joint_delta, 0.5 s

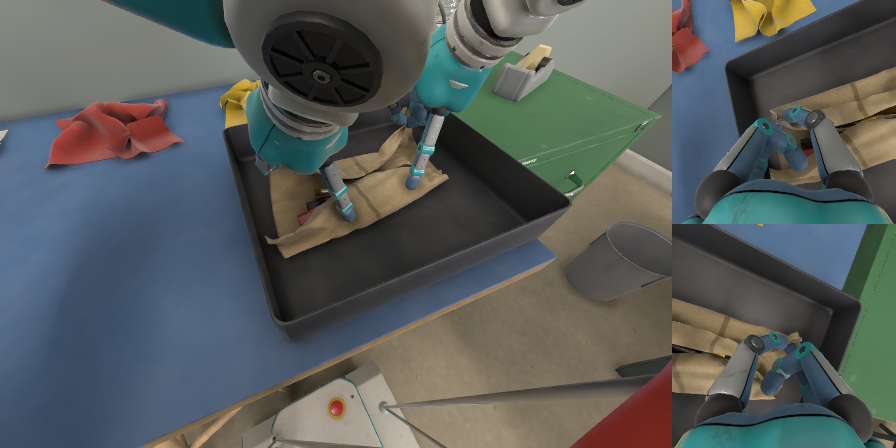R joints 45 66 -69 133 30 -76 -163, 405 -266 65, 52 0 -85, -35 -91 -21, 0, tips 0 -3 121, -17 0 79, 0 10 124, -99 0 106. L joints 89 0 -98 94 -136 86 54, 391 -93 73, 64 -2 -77, 28 -93 25, 0, tips 0 7 122, -17 0 79, 0 -7 121, -99 0 106. Torso joints 467. Base. Head -26 52. Camera 144 -33 253, 56 -27 -78, -44 -90 0

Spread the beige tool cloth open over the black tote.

R517496507488523500490500t500503498i500500500m500494497r500500500 L506510507491506489483499t500496498i500500500m500510494r500500500 B500500500
